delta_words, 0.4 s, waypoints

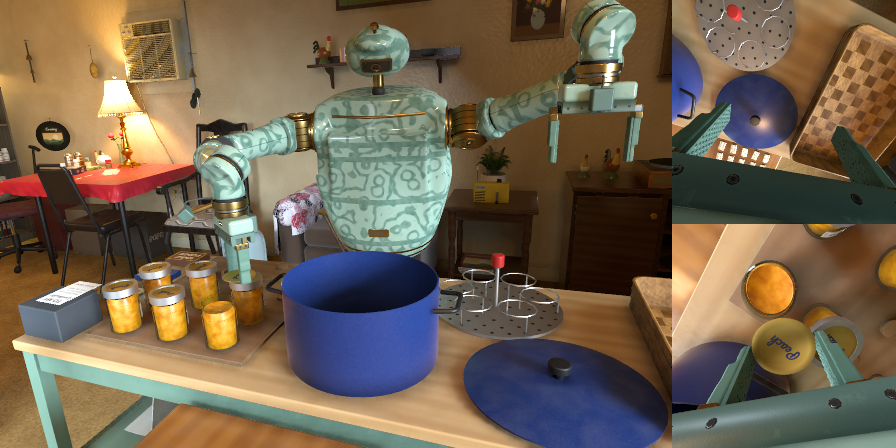R -213 349 880, 1 100 0, -50 0 87, 64. L 439 139 826, 0 100 0, 97 0 -23, 110. Base. Camera 1282, -1 28 96, 100 5 0

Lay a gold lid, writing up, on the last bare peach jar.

R down 7 near 1 tipaway 0 close 10 L left 1 B500500500
